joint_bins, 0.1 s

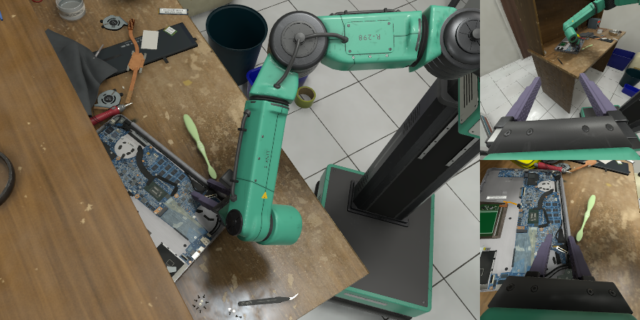R joints 63 81 -92 87 -129 96 138, 262 -541 37, -41 -63 -66, -84 55 0, 32. L joints 29 39 -9 105 112 -88 132, 457 86 254, -4 -94 -34, -100 3 6, 80. Torso joints 717. Camera 645 -463 878, -49 -3 -87, -24 97 10

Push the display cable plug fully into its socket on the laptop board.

128 128 128 128 128 128 128 101 128 128 128 128 128 128 128 255 128
